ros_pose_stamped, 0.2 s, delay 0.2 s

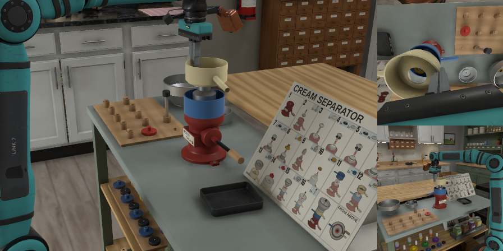R 610 285 288, 0 0 -100, -35 94 0, 1. Base. Camera 255 -1056 646, 22 90 -38, 97 -24 0
pose: {position: {x: 0.6100, y: 0.2847, z: 0.2884}, orientation: {x: 0.176, y: -0.984, z: -0.002, w: 0.001}}
gripper: {position: 0.0012}
base: {forward: 0.0000, left: 0.0000, turn_left: 0.000}

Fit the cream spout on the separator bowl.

pose: {position: {x: 0.6064, y: 0.2829, z: 0.2748}, orientation: {x: 0.176, y: -0.984, z: 0.001, w: 0.002}}
gripper: {position: 0.0002}
base: {forward: 0.0002, left: 0.0001, turn_left: 0.000}
